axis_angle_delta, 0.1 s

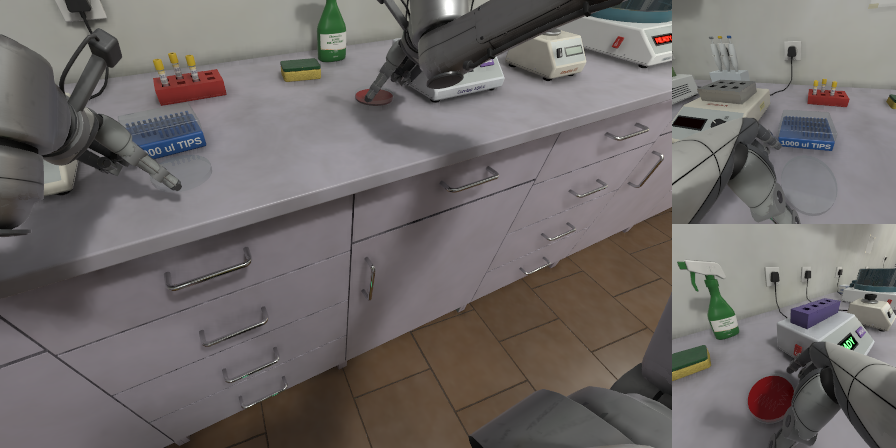R 714 -418 44, 47 30 -83, 50 -86 -3, 74, tips 9 -10 133, 17 112 134, 7 47 80, -11 44 71. L 601 42 41, 24 -47 -85, -87 -49 3, 74, tips 9 10 133, 17 -112 134, 6 -47 80, -11 -43 72. Camera 128 -35 302, 65 -31 -69, -42 -91 0

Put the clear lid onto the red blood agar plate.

right position: 0.9 -1.4 -1.5; rotation: 0.03 0.02 -1.00 3.5; thumb: 0.0 0.0 0.0; middle: 0.0 0.0 0.0; ring: 0.1 0.0 0.0
left position: 0.8 -1.6 -1.7; rotation: -0.30 0.53 0.79 0.1; thumb: 0.0 0.0 0.0; index: 0.0 0.0 0.1; middle: 0.0 0.0 0.0; ring: 0.0 0.0 0.0
